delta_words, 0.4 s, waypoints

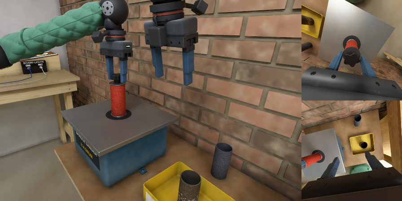R 54 93 406, 16 98 13, 67 -1 -75, 79. L -113 149 593, 0 100 0, -79 0 62, 54. Base. Camera 460, 1 36 93, 100 -3 0

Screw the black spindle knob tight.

R right 0 L left 1 down 1 ccw 52 B500500500
